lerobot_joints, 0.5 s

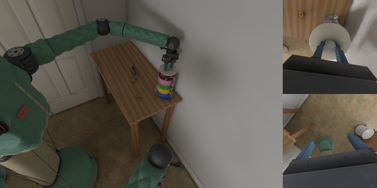R joints 81 55 -75 107 -93 98 -129, 760 -308 326, 0 0 -100, 0 -100 0, 110. L joints 89 46 -89 74 89 -89 143, 943 409 285, 0 1 -100, 91 43 0, 38. Torso joints 824. Base. Camera 672 -508 1129, 5 63 -78, 100 -6 2
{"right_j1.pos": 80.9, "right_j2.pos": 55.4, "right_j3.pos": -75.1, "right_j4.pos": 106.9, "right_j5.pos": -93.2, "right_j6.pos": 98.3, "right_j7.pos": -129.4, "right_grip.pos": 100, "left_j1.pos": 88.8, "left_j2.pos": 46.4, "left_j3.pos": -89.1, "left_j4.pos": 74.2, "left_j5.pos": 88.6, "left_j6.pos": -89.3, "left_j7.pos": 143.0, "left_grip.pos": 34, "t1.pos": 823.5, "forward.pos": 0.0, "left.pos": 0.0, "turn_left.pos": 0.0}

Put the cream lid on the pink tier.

{"right_j1.pos": 80.9, "right_j2.pos": 55.3, "right_j3.pos": -75.1, "right_j4.pos": 106.9, "right_j5.pos": -93.2, "right_j6.pos": 98.3, "right_j7.pos": -129.4, "right_grip.pos": 100, "left_j1.pos": 86.3, "left_j2.pos": 46.1, "left_j3.pos": -89.0, "left_j4.pos": 73.5, "left_j5.pos": 87.4, "left_j6.pos": -87.2, "left_j7.pos": 142.6, "left_grip.pos": 25, "t1.pos": 823.6, "forward.pos": 0.0, "left.pos": 0.0, "turn_left.pos": 0.0}
